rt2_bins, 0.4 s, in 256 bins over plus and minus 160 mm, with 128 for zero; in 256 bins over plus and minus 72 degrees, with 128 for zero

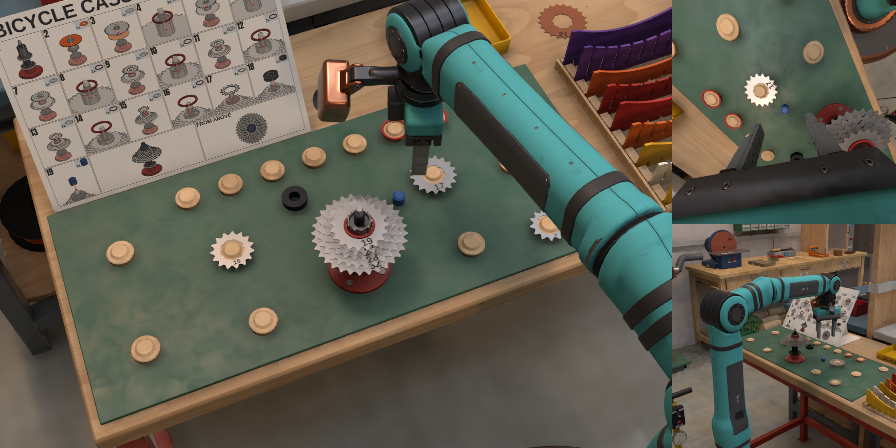R 574 135 137, -1 0 -100, -97 24 1, 59. Camera -157 408 1143, 53 -11 -84, -24 -97 -2

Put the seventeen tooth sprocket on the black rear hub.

0 148 104 76 129 128 127 61
